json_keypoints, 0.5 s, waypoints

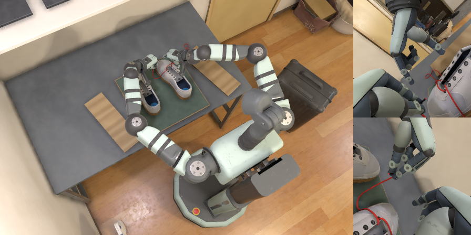R 616 -9 910, 12 0 -99, 91 40 11, 53, tips 13 -6 104, 13 85 105, 5 36 62, -8 34 56. L 635 74 913, 7 -28 -96, -33 90 -29, 0, tips 11 -35 106, 14 -45 106, 5 -38 54, -8 -36 48. Base. Camera -35 455 2260, 26 -23 -94, -52 -85 6
{"right": {"points": [601.3, -8.8, 1029.3, 582.7, -23.7, 906.1, 649.6, 5.5, 914.3], "thumb": [12.7, -5.6, 104.2], "index": [12.9, 84.8, 104.9], "middle": [4.7, 36.1, 61.7], "ring": [-8.4, 33.8, 55.8]}, "left": {"points": [626.3, 108.2, 1027.7, 631.7, 83.3, 910.0, 638.3, 65.3, 915.8], "thumb": [11.4, -35.1, 105.6], "index": [13.8, -44.8, 105.9], "middle": [5.0, -37.9, 54.1], "ring": [-8.3, -35.6, 48.0]}, "base": [0.0, 0.0, 0.000]}

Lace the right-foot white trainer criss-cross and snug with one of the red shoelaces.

{"right": {"points": [604.3, 1.0, 1017.3, 595.0, -14.2, 896.6, 638.0, -4.0, 900.1], "thumb": [12.8, 15.4, 104.5], "index": [13.0, 64.1, 105.1], "middle": [5.2, 36.5, 61.3], "ring": [-8.4, 34.2, 55.5]}, "left": {"points": [625.4, 107.9, 1027.5, 631.1, 83.2, 909.8, 637.9, 65.2, 915.6], "thumb": [13.3, -47.1, 101.9], "index": [15.4, -34.4, 102.7], "middle": [5.0, -37.9, 54.0], "ring": [-8.3, -35.6, 48.8]}, "base": [-0.1, 0.0, 0.000]}
